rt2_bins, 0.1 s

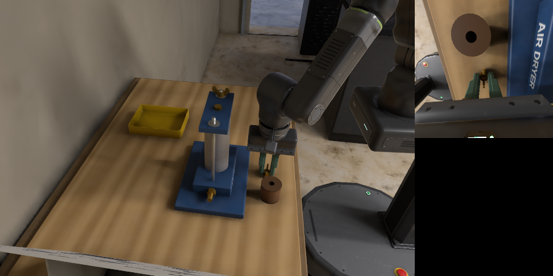R 486 276 828, 0 0 -100, 100 -9 0, 16. Base. Camera 592 883 1408, 6 -78 -62, -100 -8 0

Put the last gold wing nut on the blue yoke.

0 128 128 131 128 128 128 254 128 128 128
